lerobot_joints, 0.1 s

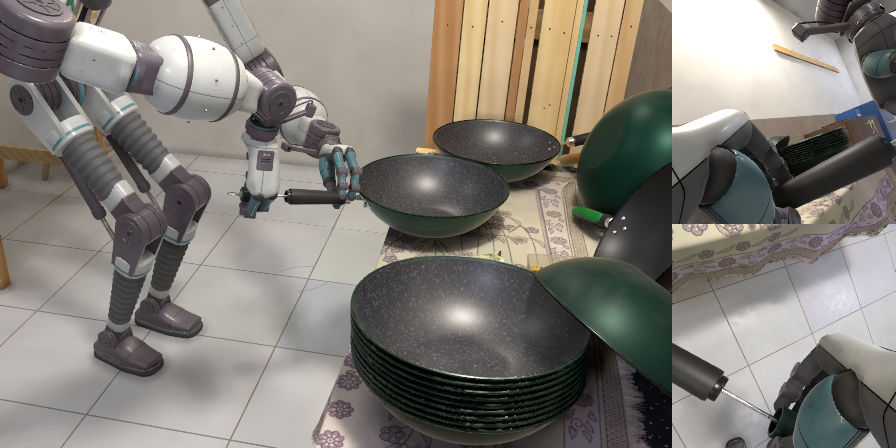R joints 106 56 -103 115 -100 80 -73, 515 -208 688, -58 40 -71, 40 -62 -68, 28, tips 21 31 153, 30 79 155, 6 80 154. L joints 40 29 -42 100 -46 6 88, 656 -55 651, 42 -67 -61, -58 32 -75, 23, tips 22 -37 153, 29 -80 154, 6 -81 154. Torso joints 374. Base. Camera 1251 -1411 1347, -36 81 -46, 91 42 2
{"right_j1.pos": 105.8, "right_j2.pos": 56.2, "right_j3.pos": -103.1, "right_j4.pos": 114.7, "right_j5.pos": -99.6, "right_j6.pos": 79.6, "right_j7.pos": -72.7, "right_grip.pos": 23, "right_thumb_x.pos": 20.7, "right_thumb_y.pos": 31.2, "right_thumb_z.pos": 153.2, "right_index_x.pos": 29.9, "right_index_y.pos": 78.8, "right_index_z.pos": 154.8, "right_middle_x.pos": 5.7, "right_middle_y.pos": 79.8, "right_middle_z.pos": 153.9, "left_j1.pos": 40.1, "left_j2.pos": 29.4, "left_j3.pos": -42.5, "left_j4.pos": 100.0, "left_j5.pos": -46.1, "left_j6.pos": 5.5, "left_j7.pos": 87.9, "left_grip.pos": 19, "left_thumb_x.pos": 21.5, "left_thumb_y.pos": -37.1, "left_thumb_z.pos": 152.8, "left_index_x.pos": 29.0, "left_index_y.pos": -80.0, "left_index_z.pos": 154.4, "left_middle_x.pos": 5.6, "left_middle_y.pos": -80.6, "left_middle_z.pos": 154.1, "t1.pos": 374.1, "forward.pos": 0.0, "left.pos": 0.0, "turn_left.pos": 0.0}

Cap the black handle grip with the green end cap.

{"right_j1.pos": 105.7, "right_j2.pos": 55.8, "right_j3.pos": -103.0, "right_j4.pos": 114.3, "right_j5.pos": -99.5, "right_j6.pos": 79.6, "right_j7.pos": -72.6, "right_grip.pos": 11, "right_thumb_x.pos": 22.2, "right_thumb_y.pos": 48.7, "right_thumb_z.pos": 149.1, "right_index_x.pos": 29.9, "right_index_y.pos": 66.7, "right_index_z.pos": 151.4, "right_middle_x.pos": 5.2, "right_middle_y.pos": 74.2, "right_middle_z.pos": 151.9, "left_j1.pos": 40.1, "left_j2.pos": 29.4, "left_j3.pos": -42.5, "left_j4.pos": 100.0, "left_j5.pos": -46.1, "left_j6.pos": 5.5, "left_j7.pos": 87.9, "left_grip.pos": 7, "left_thumb_x.pos": 24.5, "left_thumb_y.pos": -57.3, "left_thumb_z.pos": 146.7, "left_index_x.pos": 28.9, "left_index_y.pos": -65.2, "left_index_z.pos": 149.7, "left_middle_x.pos": 6.1, "left_middle_y.pos": -75.4, "left_middle_z.pos": 152.2, "t1.pos": 374.0, "forward.pos": 0.0, "left.pos": -0.1, "turn_left.pos": 0.0}
